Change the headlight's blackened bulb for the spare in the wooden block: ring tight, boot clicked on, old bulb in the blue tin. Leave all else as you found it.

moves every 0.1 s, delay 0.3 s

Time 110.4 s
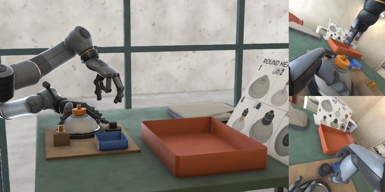C510 R467557583501600501584500446064t517507624i527587625m506587625r487540565e400535520 L443579590523540411403510479096t521515621i531380617m506390623r478356597e334585675

R465507508499520501500e503457510
R479510505499513501500e502480509
R490509503500506502500e501493505
hold
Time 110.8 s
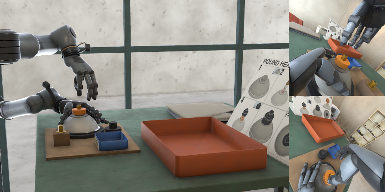C510 R447557590502600500559499419070t517504624i527590625m506590625r487540566e404511522 L443579590523540411403510479096t521515621i531380617m506390623r478356597e335585675

hold
hold
R500510500t500505500i500498500m500495500e500497500
R500519500500501500500e500494501
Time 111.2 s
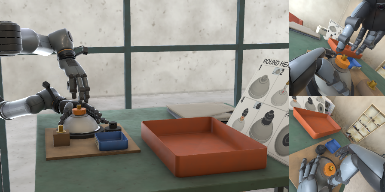C510 R442559591500600500552500415070t517504624i527590625m506590625r487540567e404506525 L443579590523540411403510479096t521515621i531380617m506390623r478356597e335586676

R501521500m500495500e500493502
R501519500t500504500i500497500m500495500e500493503
R501514500t500504500m500495500e500494502
R501509500t500504500m500495500e500495502
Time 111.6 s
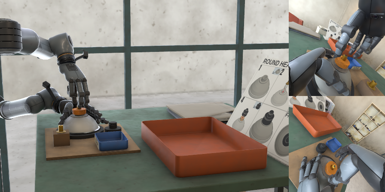C510 R442565591500600500551500414063t517507624i527588625m506585625r487540567e405505525 L443579590523540411403510479096t521515621i531380617m506390623r478356597e335585675

R500505500t500504500i500497500m500495500e500497501
R500502500t500504500m500495500
Rt500504500m500495500
Rt500504500i500497500m500495500
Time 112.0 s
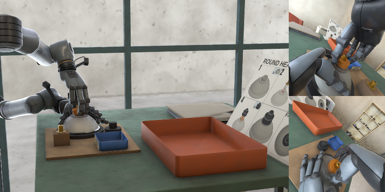C510 R442570591500600500551500414055t517512624i527585625m506580625r487540567e405502527 L443579590523540411403510479096t521515621i531380617m506390623r478356597e335585675

Rt500504500i500496500m500495500
Rt500504500m500499500
Rt500499500i500495500
R501501500500497501500i500495500
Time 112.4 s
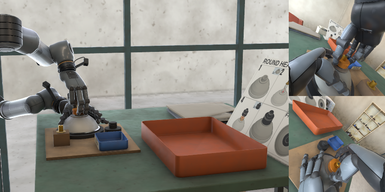C510 R442570591500600500551500414046t517516624i527582625m506574625r487540567e405502527 L443579590523540411403510479096t521515621i531380617m506390623r478356597e335585675

R501501500500493500500i499494500
R501500500501488500500i499493500
R501500500501483500500t500502499i500498499m500498499
R502500501500474500500t500512498i499493498m500493498r500500499
